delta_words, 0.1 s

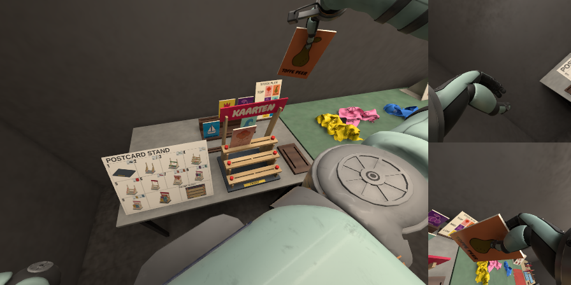R 283 139 505, 27 93 24, 22 -30 93, 4, tips 13 32 105, 20 48 106, 6 48 105. L -570 299 66, -12 86 49, 21 51 -84, 20, tips 12 -23 105, 20 -56 106, 5 -56 106. Base. Head -30 50. Camera 739, 0 77 64, 100 0 0

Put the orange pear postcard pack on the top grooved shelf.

R away 1 tipaway 0 close 4t500503499i500499500m500498500 L away 1 tipaway 0 close 1t500500500i500499500 B526538439
